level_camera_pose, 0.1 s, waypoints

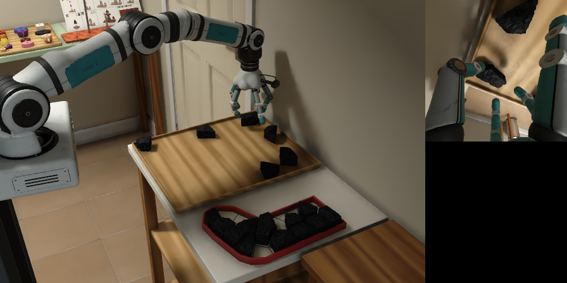R 101 780 1474, 0 100 1, -100 0 1, 76, tips 0 -46 147, 113 -37 129, 27 37 147, -28 37 147, -111 -36 131. Base. Camera 849, -2 52 85, 100 3 0
R525695619500600501400500501076t500500500i500500500m500500500r500500500l500500500 B500500500

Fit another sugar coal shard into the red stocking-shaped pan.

R526696619500600500400500502072t500504500i499500500m498497500r503497500l498499498
